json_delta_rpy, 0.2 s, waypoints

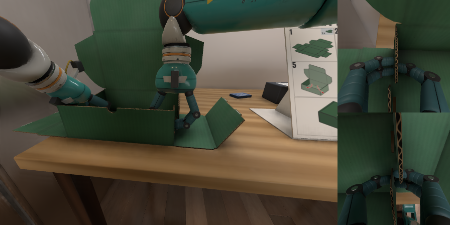R 452 35 12, -9 0 -100, 3 -100 -1, 2, tips 0 -12 130, 12 7 131, -12 8 131. L 507 278 20, 70 -1 -72, -1 -100 1, 0, tips 0 10 128, 12 -6 131, -12 -5 130. Base. Head 8 23. Camera 189 12 163, 91 13 -39, 14 -99 0

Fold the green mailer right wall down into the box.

{"right": {"position": {"x": 0.8, "y": 0.4, "z": -1.1}, "rotation": {"roll": -0.1, "pitch": 0.0, "yaw": 0.0}, "grip": 0.17, "thumb": {"thumb_x": 0.0, "thumb_y": -13.0, "thumb_z": 1.0}, "index": {"index_x": 0.0, "index_y": 14.0, "index_z": 0.0}, "middle": {"middle_x": 0.0, "middle_y": 15.0, "middle_z": 0.0}}, "left": {"position": {"x": -0.9, "y": 1.7, "z": -11.9}, "rotation": {"roll": 0.1, "pitch": -1.2, "yaw": 0.0}, "thumb": {"thumb_x": 0.0, "thumb_y": -5.7, "thumb_z": -2.6}, "index": {"index_x": 0.0, "index_y": 6.0, "index_z": -3.0}, "middle": {"middle_x": 0.0, "middle_y": 5.0, "middle_z": -2.0}}, "head": {"pan": -0.1, "tilt": 0.0}}
